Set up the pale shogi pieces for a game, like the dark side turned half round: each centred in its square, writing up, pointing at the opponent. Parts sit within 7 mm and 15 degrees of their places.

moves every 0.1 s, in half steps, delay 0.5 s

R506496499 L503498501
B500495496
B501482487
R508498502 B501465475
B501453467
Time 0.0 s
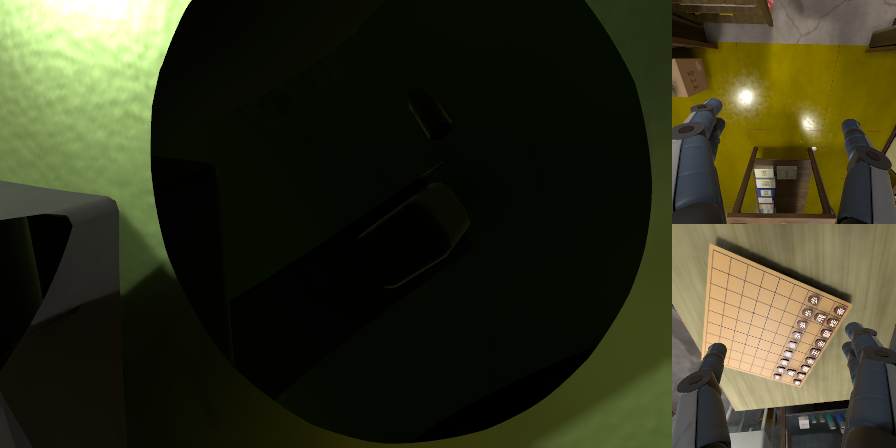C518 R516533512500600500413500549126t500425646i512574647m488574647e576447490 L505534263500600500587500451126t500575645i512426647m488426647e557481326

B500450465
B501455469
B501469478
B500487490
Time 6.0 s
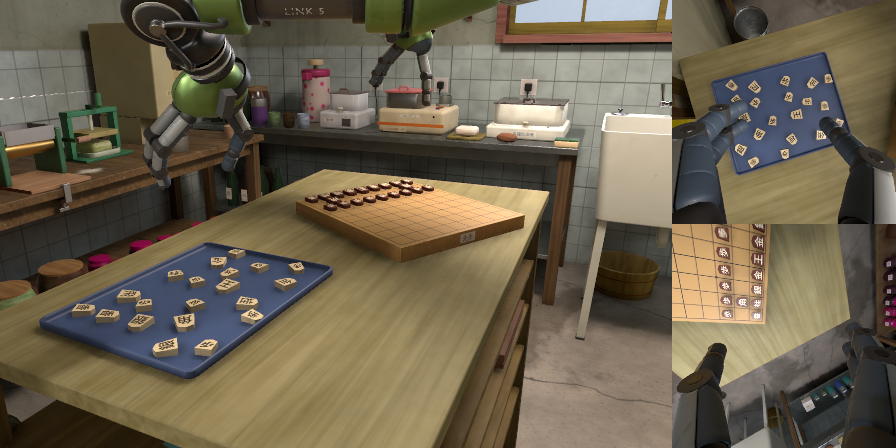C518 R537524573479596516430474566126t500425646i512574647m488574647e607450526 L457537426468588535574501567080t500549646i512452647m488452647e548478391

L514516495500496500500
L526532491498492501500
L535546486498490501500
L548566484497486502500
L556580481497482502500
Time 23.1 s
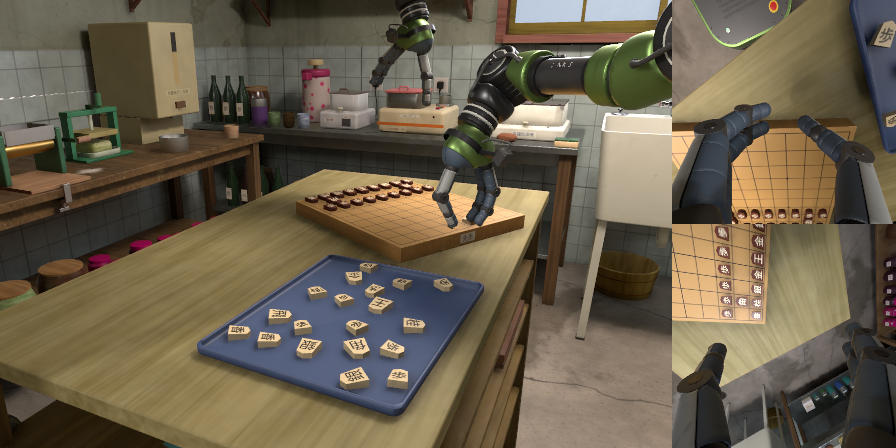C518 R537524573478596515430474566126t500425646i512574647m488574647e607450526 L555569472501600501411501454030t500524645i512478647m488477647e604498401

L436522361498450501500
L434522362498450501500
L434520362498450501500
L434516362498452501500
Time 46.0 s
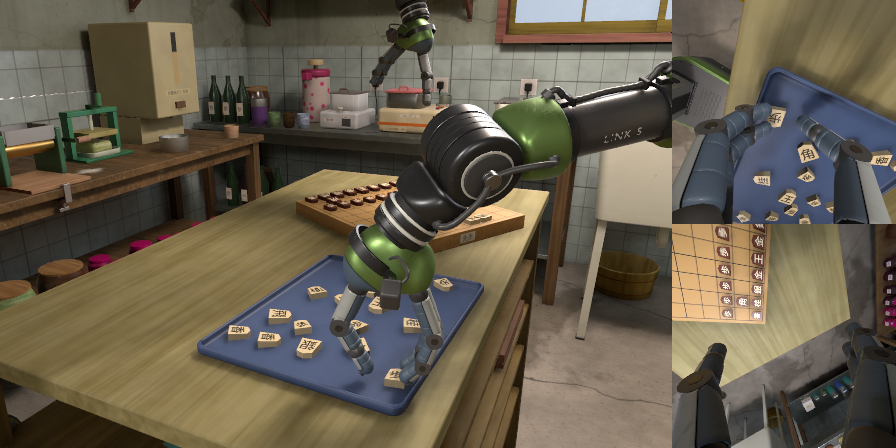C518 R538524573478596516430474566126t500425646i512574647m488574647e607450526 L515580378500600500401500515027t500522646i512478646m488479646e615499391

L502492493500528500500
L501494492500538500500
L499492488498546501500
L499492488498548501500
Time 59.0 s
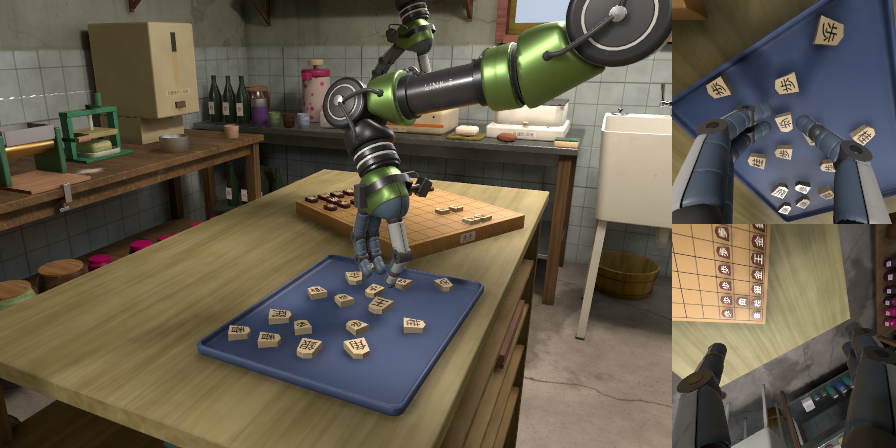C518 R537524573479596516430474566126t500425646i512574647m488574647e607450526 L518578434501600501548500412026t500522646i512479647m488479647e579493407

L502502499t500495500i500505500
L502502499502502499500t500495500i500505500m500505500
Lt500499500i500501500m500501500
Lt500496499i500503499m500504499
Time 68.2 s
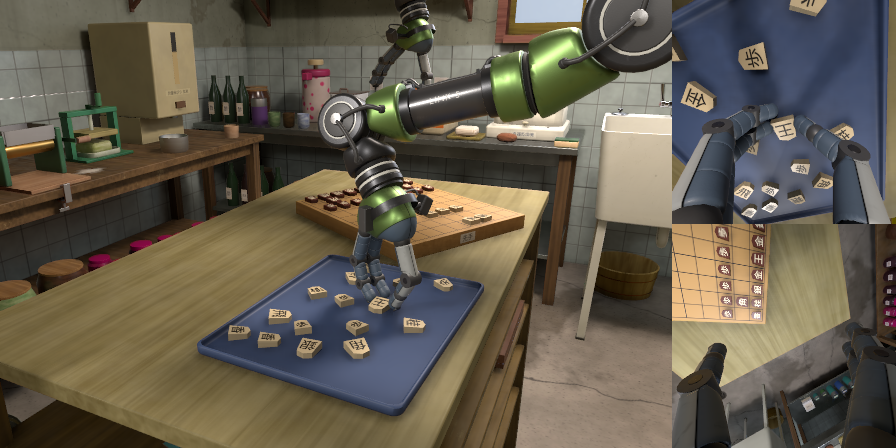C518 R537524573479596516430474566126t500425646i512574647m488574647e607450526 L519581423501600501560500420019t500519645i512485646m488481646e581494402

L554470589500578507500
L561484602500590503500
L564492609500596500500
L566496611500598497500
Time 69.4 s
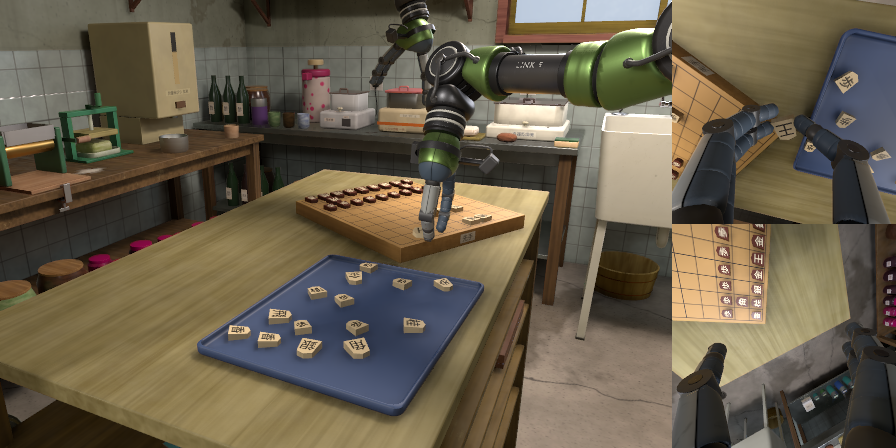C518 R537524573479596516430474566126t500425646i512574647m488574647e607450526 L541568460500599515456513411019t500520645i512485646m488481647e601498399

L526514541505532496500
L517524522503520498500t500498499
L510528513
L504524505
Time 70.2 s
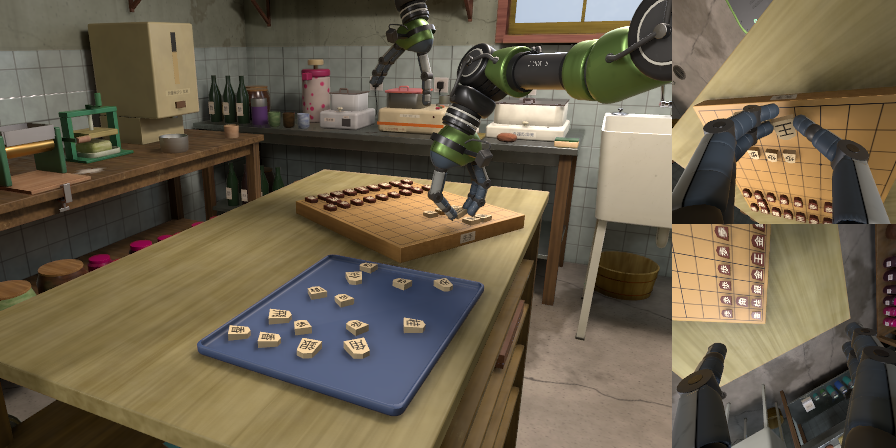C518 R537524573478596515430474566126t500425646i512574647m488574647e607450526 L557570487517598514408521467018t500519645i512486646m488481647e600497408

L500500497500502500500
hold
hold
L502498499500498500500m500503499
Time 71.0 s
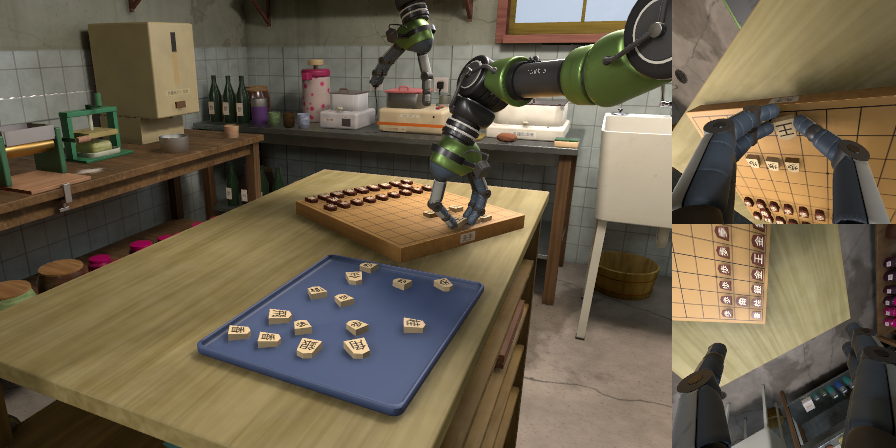C518 R537524573479596515430474566126t500425646i512574647m488574647e607450526 L558574488518597514407521469018t500519645i512486646m488482647e599497409

L501476494t500504500i500495500m500496500
L496466488500502503500t500502500i500494500
L490462477t500501500m500498499
L479472458496500505500i500496501
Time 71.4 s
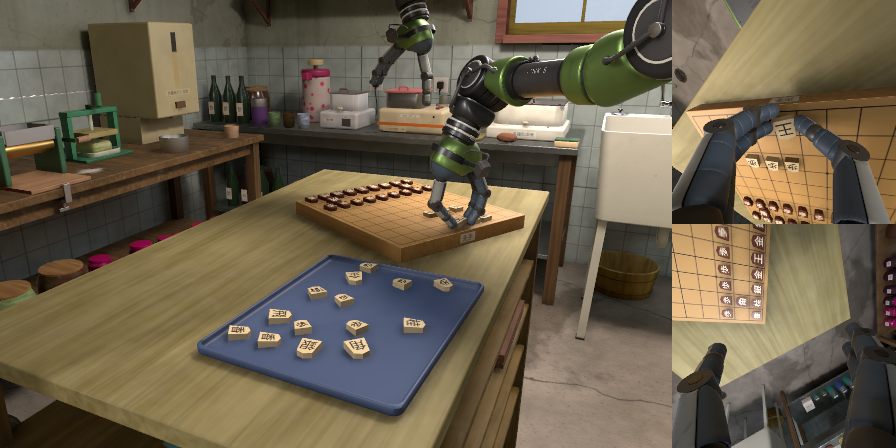C518 R537524573479596515430474566126t500425646i512574647m488574647e607450526 L558574488518597514408521468020t500520645i512486646m488480647e599497409

L468486437494498505500
L454498415493494508500
L444502395492492509500
L436502381488490511500
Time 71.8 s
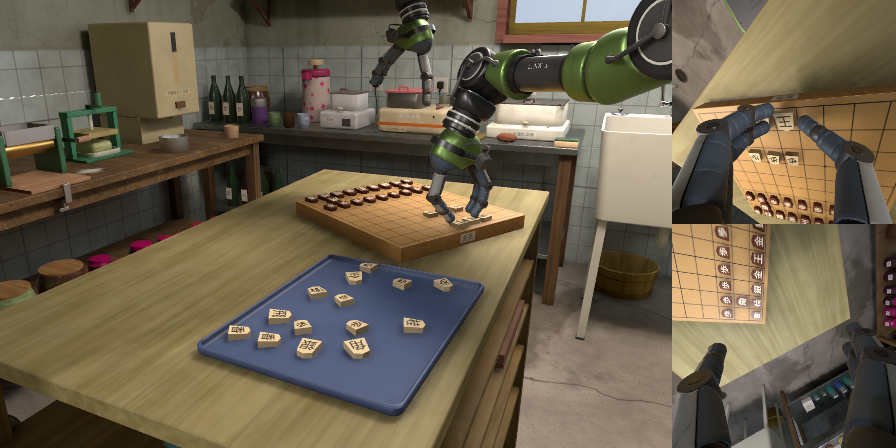C518 R537524573479596515430474566126t500425646i512574647m488574647e607450526 L557570487517598514407521468028t500524645i512480646m488477647e600497408

L434502375488488511500
L434502375487486512500
L437506380488486511500
L444516395488488511500
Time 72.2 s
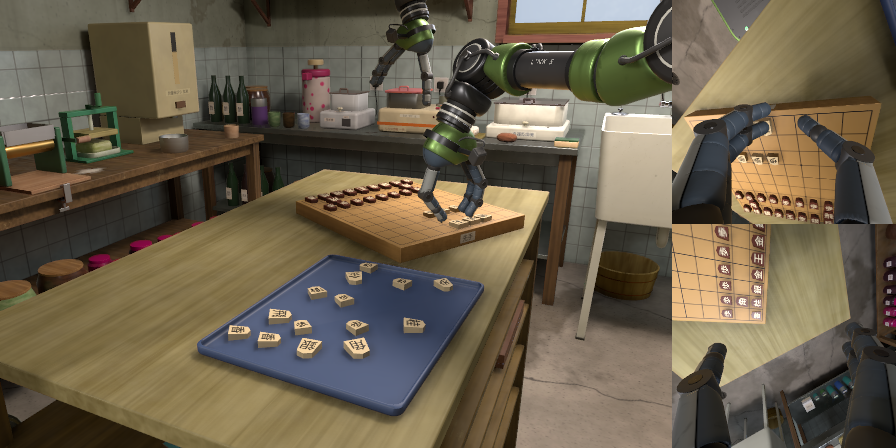C518 R537524573478596515430474566126t500425646i512574647m488574647e607450526 L551568476514598511407517466030t500524645i512477647m488476646e602498402

L453530410492488509500
L464536435492492506500
L476536451494494505500
L486526471495496504500
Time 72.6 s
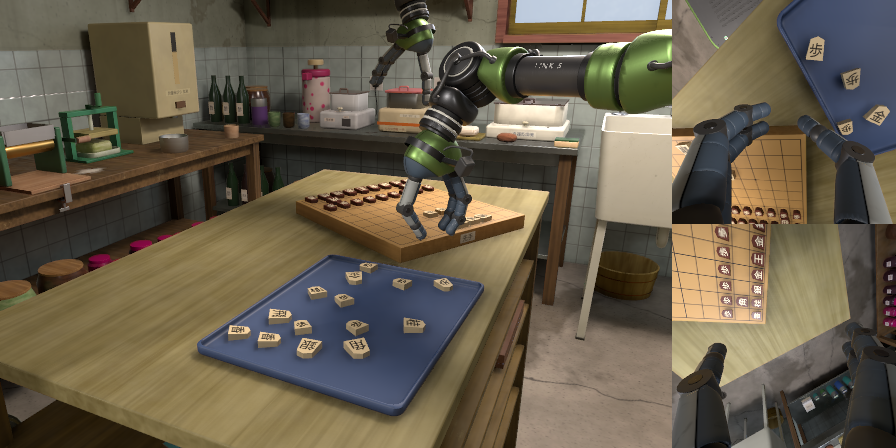C518 R537524573478596515430474566126t500425646i512574647m488574647e607450526 L539568454507600505409508459030t500524645i512477647m488476646e605499393

L492514483
L498506494
hold
hold
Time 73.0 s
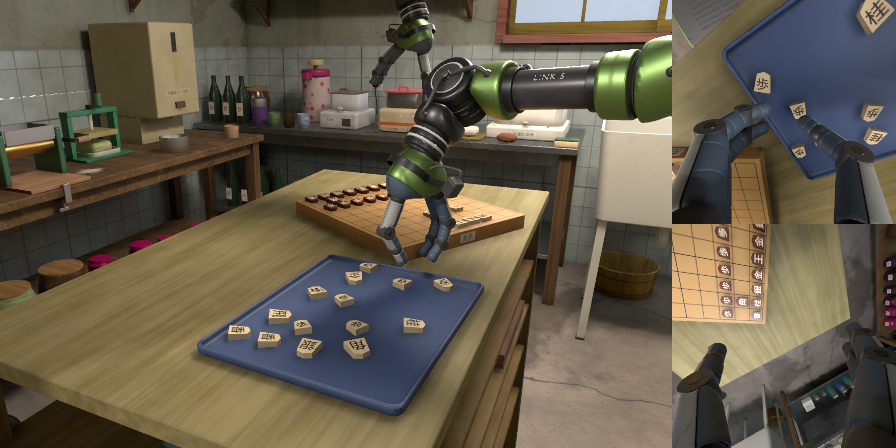C518 R537524573478596515430474566126t500425646i512574647m488574647e607450526 L531573439503600500412503453030t500524645i512477647m488476646e607499390

hold
L500512500t500499500i500501500m500502500
L499526498t500497499i500503499
L499530498t500499500i500501500
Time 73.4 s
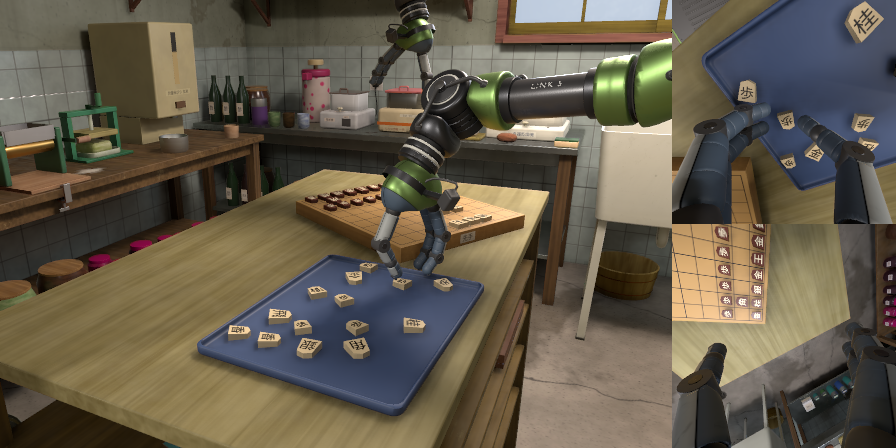C518 R537524573479596516430474566126t500425646i512574647m488574647e607450526 L529576437502600499413501451030t500524645i512477647m488476646e607499391

L500524497t500498500i500502500m500501500
Lt500501500i500499500m500499500
Li500499500m500501500
L502500499t500501500i500499500
Lm500501500
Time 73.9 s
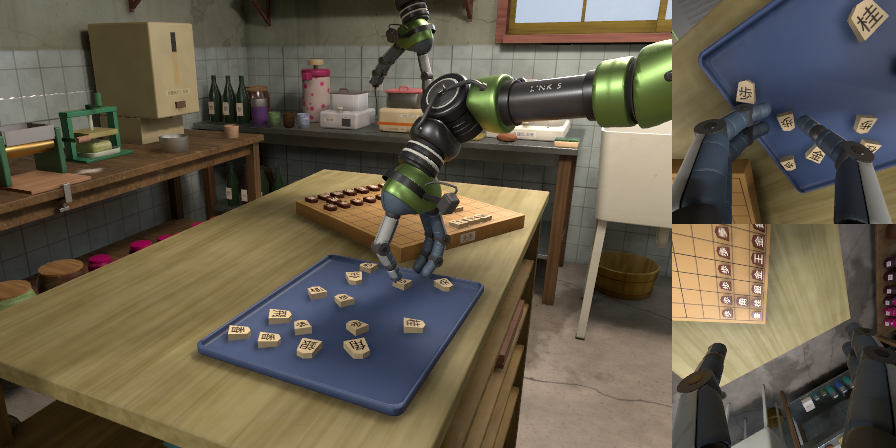C518 R537524573479596516430474566126t500425646i512574647m488574647e607450526 L529578437501600499413501451028t500523645i512478647m488477646e606499391

hold
Lt500499500i500502500m500501500
L502500499t500497499i500503499m500503499
L502502499500502500500
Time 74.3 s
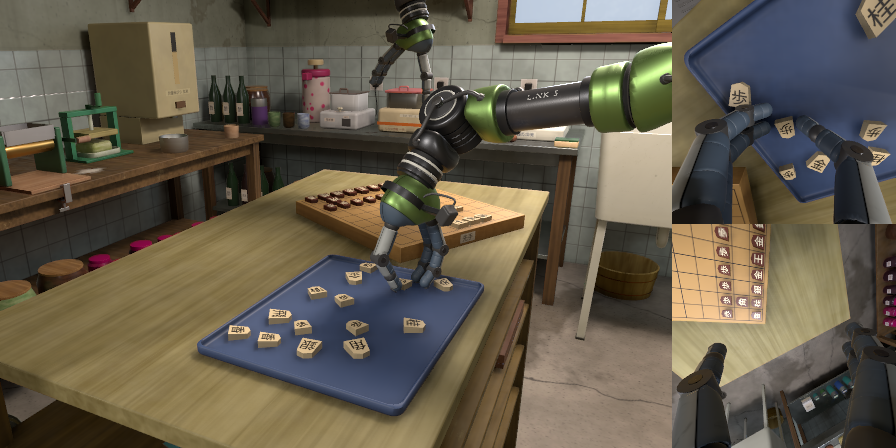C518 R537524573479596516430474566126t500425646i512574647m488574647e607450526 L529581437501600499413501451027t500523645i512478646m488478646e606499392

Lt500497499i500502499
L502502499t500498500m500501500
L502502499500502500500i500501500
hold
L502502499500502500500t500499500i500501500m500501500
L503500498500502500500
L503488498500500500500t500499500i500501500
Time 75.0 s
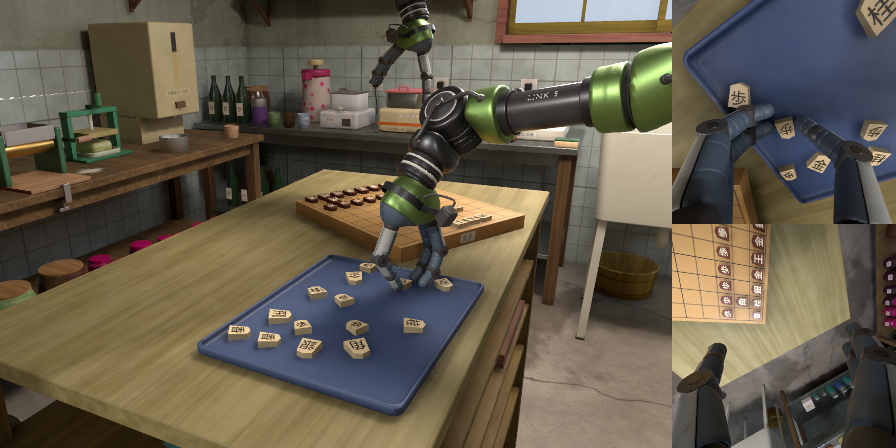C518 R537524573479596516430474566126t500425646i512574647m488574647e607450526 L529582437501600499412501452022t500520644i512481645m488481645e606499392

L503474500500496500500m500501500
L503460510502498499500t500499500i500501500m500501500
L506452525503502498500t500499500m500501500
L510452550505508496500t500498501i500502501m500502501
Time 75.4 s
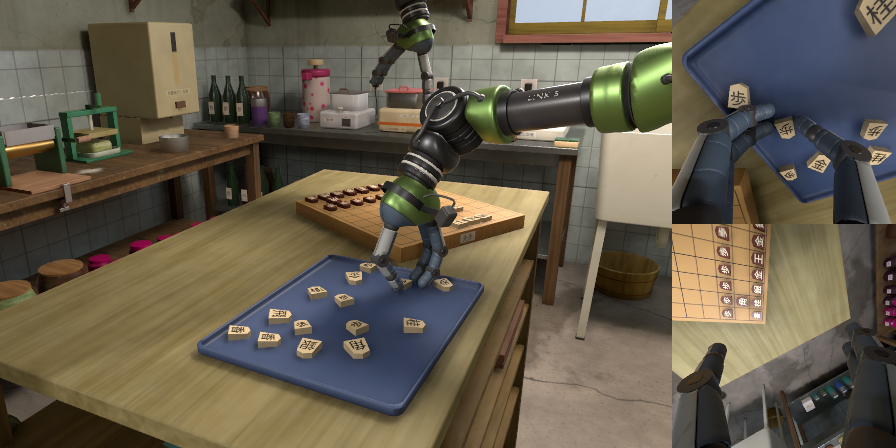C518 R538524573478596516430474566126t500425646i512574647m488574647e607450526 L528582437501600499412500453021t500519644i512482645m488481645e606499392

L515454574506510495500i500502501m500502501
L520462603508514494500t500498501i500503501m500503501
L524470625510516490500t500499500i500501500m500501500
L525482626510516490500t500499500i500502500m500502500
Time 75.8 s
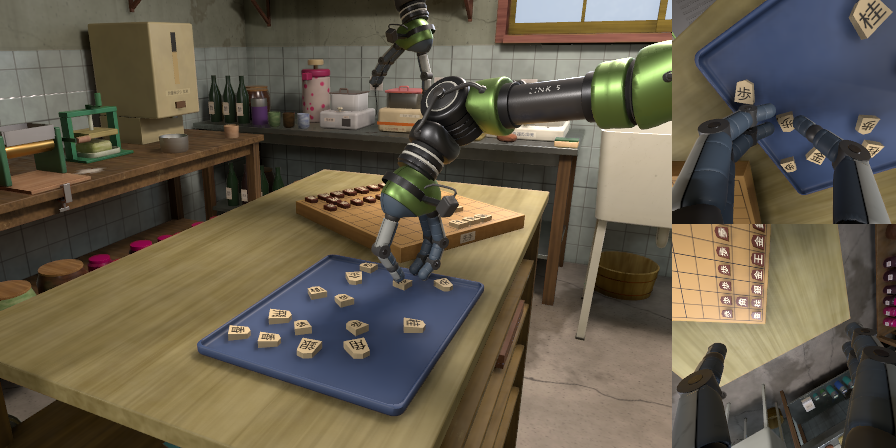C518 R537524573479596515430474566126t500425646i512574647m488574647e607450526 L529577437501600499412501452019t500518644i512483645m488483645e607499391

L518490584t500497499i500502499m500502499
L509496538t500501500i500499500m500499500
Lt500498499i500502499m500502499
Lt500497499
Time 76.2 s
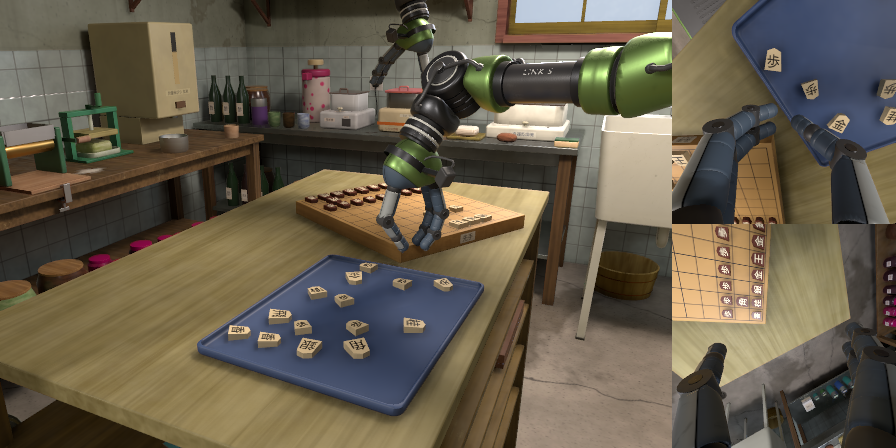C518 R537524573479596516430474566126t500425646i512574647m488574647e607450526 L531570451504600503409505458014t500516645i512485647m488485647e604499394

Li500503499
L502498499i500502500m500502500
hold
Lt500503501i500498501m500498501
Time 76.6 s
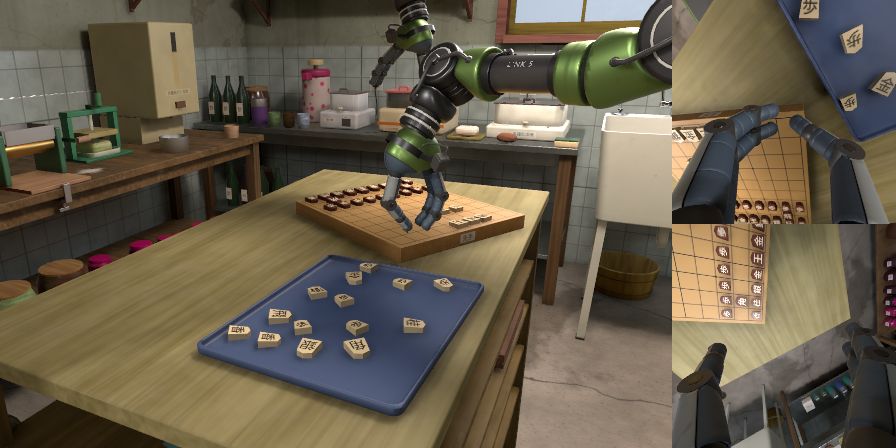C518 R537524573479596515430474566126t500425646i512574647m488574647e607450526 L534568465508600505407510464013t500515645i512486646m488486646e599498401

Lt500503502m500498501
hold
L501500494t500508501i500491501m500492501
L499500486498498501500m500492500
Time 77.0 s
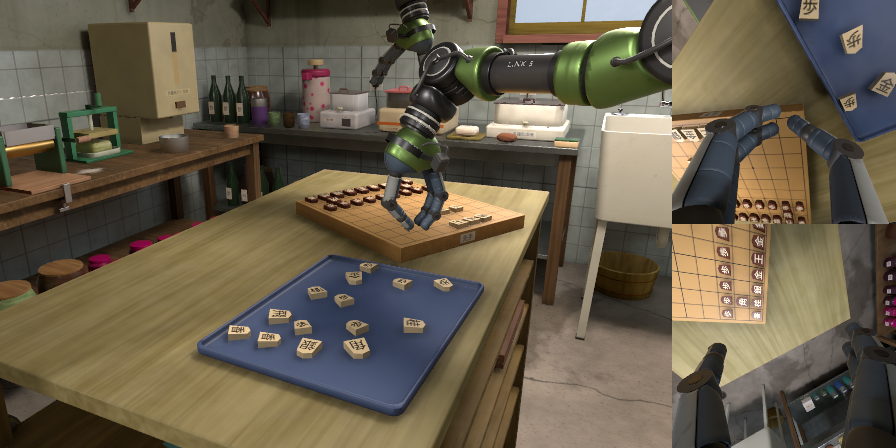C518 R537524573479596516430474566126t500425646i512574647m488574647e607450526 L534568465508599506407510464007t500512644i512488645m488488646e599498401

L496500468497496502500t500506500
L493500450496494505500
L489500428496492505500
L486502408495490506500
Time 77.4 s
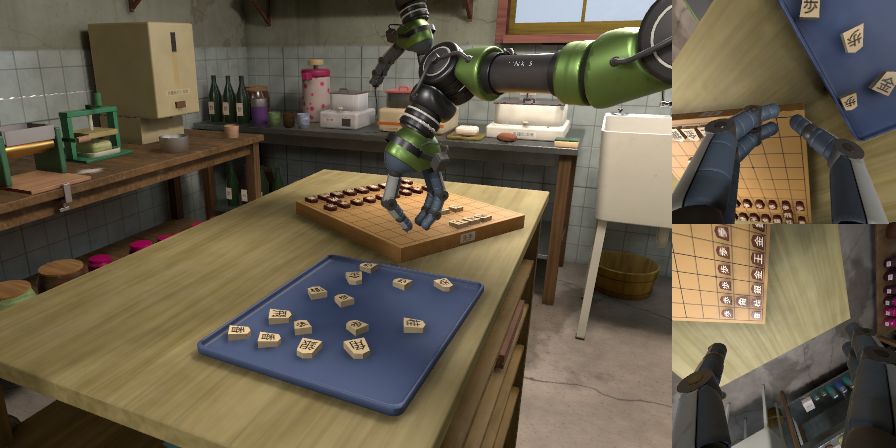C518 R537524573479596515430474566126t500425646i512574647m488574647e607450526 L534568465508599506407510464012t500515646i512486646m488486646e599498401

L483506398493486508500
L485522404492486506500
L488534421494488505500
L491538442494490505500
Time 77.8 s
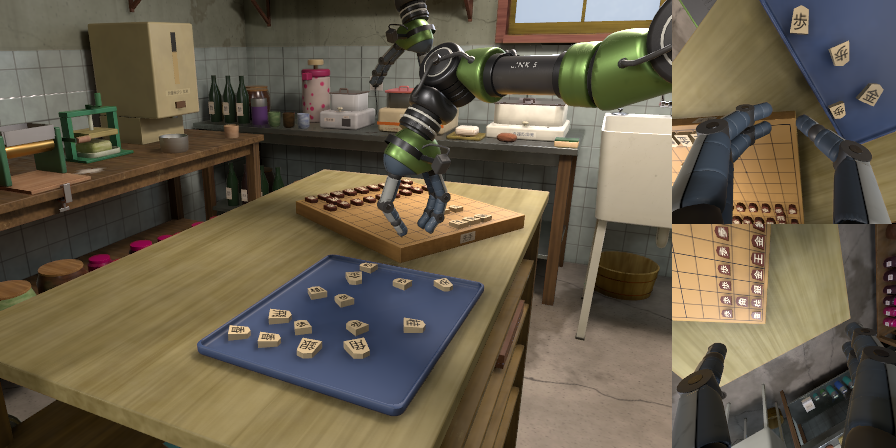C518 R537524573479596515430474566126t500425646i512574647m488574647e607450526 L533569460507600504408508461026t500522646i512479647m488479646e600498399

L494532459
L498520477
L500510487
hold
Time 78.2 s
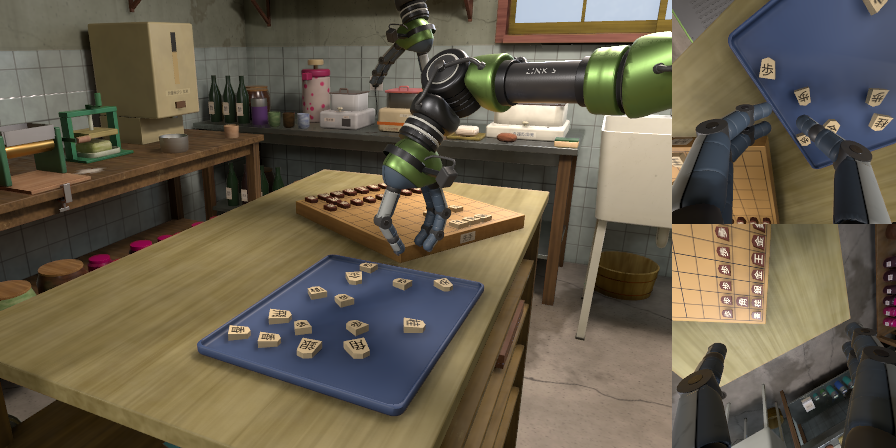C518 R537524573478596515430474566126t500425646i512574647m488574647e607450526 L530571443503600501411503454027t500522646i512478647m488479646e605499392

hold
hold
L500512500
L500526500
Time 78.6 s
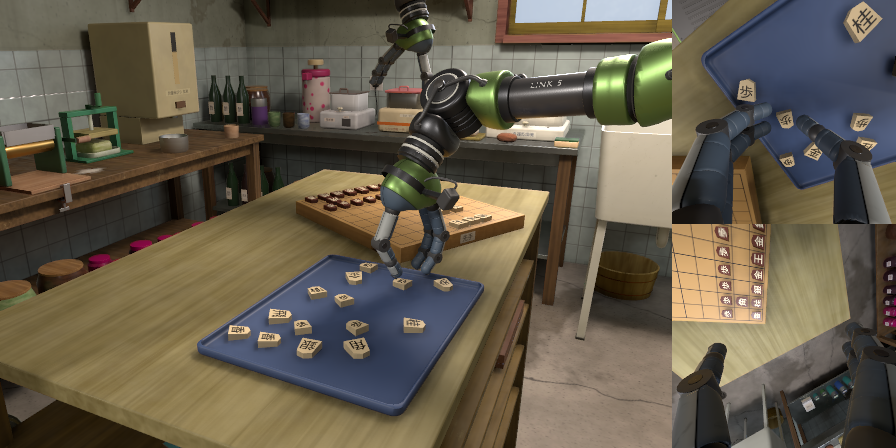C518 R537524573479596515430474566126t500425646i512574647m488574647e607450526 L529576436501600499413501451027t500522646i512478647m488479646e607499391

L500530500
L502524499
L502512499
hold
L502502499
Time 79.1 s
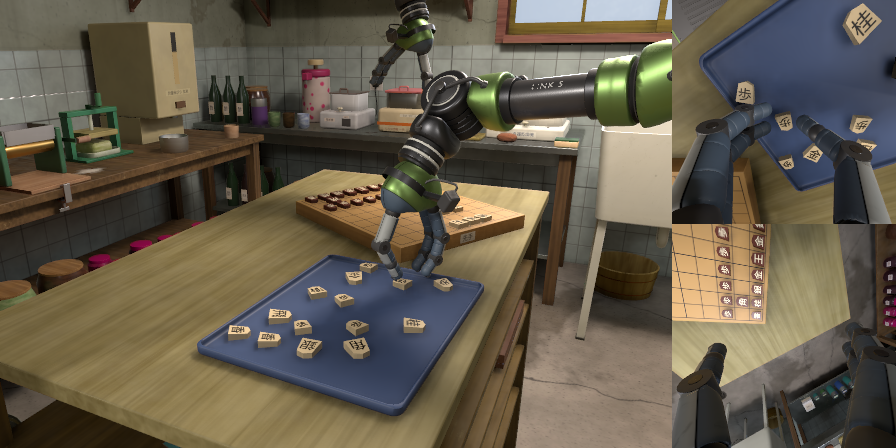C518 R537524573479596515430474566126t500425646i512574647m488574647e607450526 L529577436501600499413501451027t500522646i512478647m488479646e607499391

hold
hold
Lt500496500i500505500m500504500
L502502499500502500500t500495500i500506500
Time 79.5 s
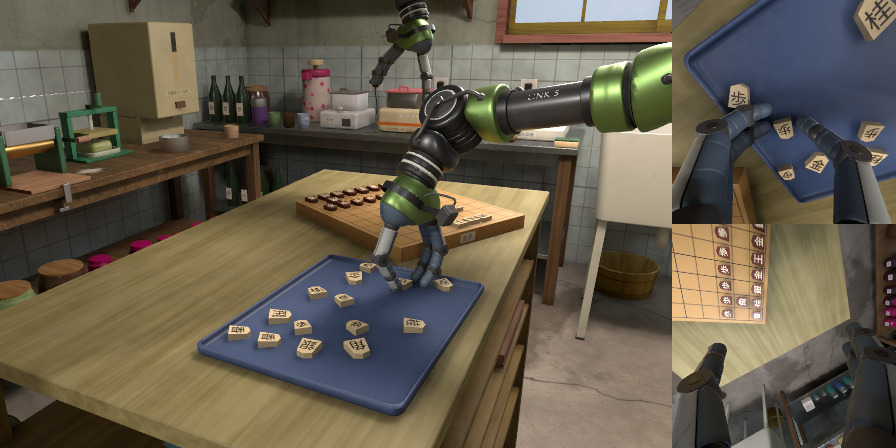C518 R537524573479596516430474566126t500425646i512574647m488574647e607450526 L528581436501600499413501451027t500522646i512478647m488479646e606499392

L502504499t500495500i500506500m500505500
Lt500495500i500505500m500505500
L503504498500502500500t500497499i500503499m500502500
Lt500495498i500504498m500503499
L503504498502504499500
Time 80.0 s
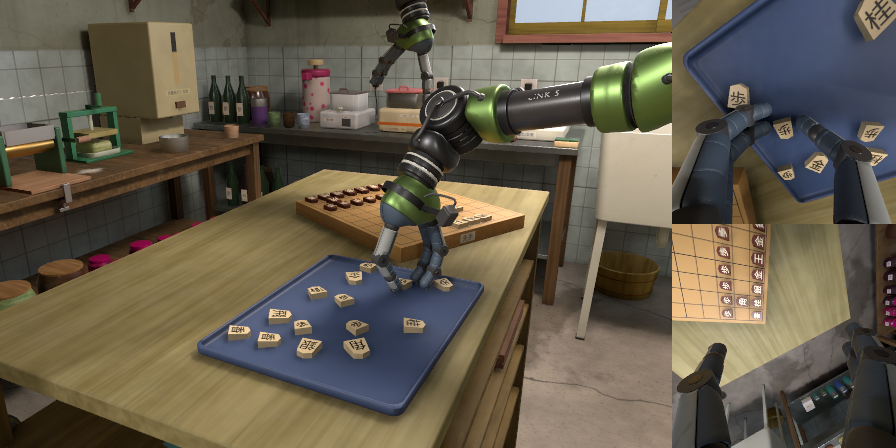C518 R538524573478596515430474566126t500425646i512574647m488574647e607450526 L528581436501600499413500451026t500522646i512479647m488479646e606499392

L503502498t500496499i500503499
L503490498500498500500
L504476499i500501500m500503499
L504460509500496500500m500504499
